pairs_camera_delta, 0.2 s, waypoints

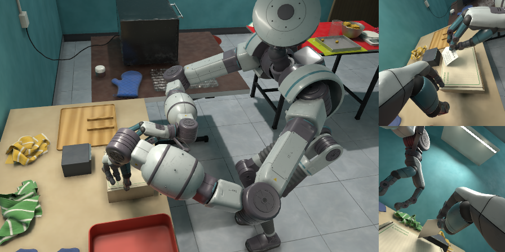R -244 75 1314, -85 51 13, -47 -61 -64, 0, tips 21 49 152, 30 64 154, 6 65 153. L -246 202 1189, 7 85 52, 70 33 -64, 45, tips 21 -25 153, 30 -91 155, 6 -91 155. Base. Camera 1047, 5 -79 -62

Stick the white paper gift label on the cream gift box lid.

R: position x=+6 y=+3 z=-2 rotation rx=+0.1 ry=+0.2 rz=-0.1 thumb thumb_x=+1 thumb_y=+5 thumb_z=-2 index index_x=-1 index_y=-5 index_z=-2 middle middle_x=+0 middle_y=-1 middle_z=+0 | L: position x=+0 y=+0 z=+0 grip=-1 thumb thumb_x=+0 thumb_y=+0 thumb_z=+0 index index_x=+0 index_y=+0 index_z=+0 middle middle_x=+0 middle_y=+0 middle_z=+0 | base forward=+0 left=+0 turn_left=+0.0
